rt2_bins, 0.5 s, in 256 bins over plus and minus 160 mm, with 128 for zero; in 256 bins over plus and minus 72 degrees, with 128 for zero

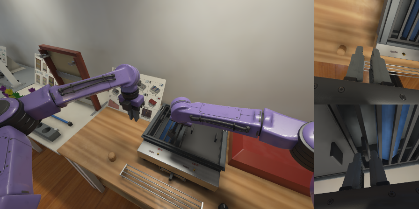R 594 -12 937, 50 -9 -86, 22 98 2, 16. L 520 211 1004, -1 -1 -100, -22 -98 1, 16. Base. Camera 134 18 1443, 74 17 -66, 22 -98 0

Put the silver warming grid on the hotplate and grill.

0 54 147 139 129 136 178 103 119 168 148 128 128 128 212 128 128 128
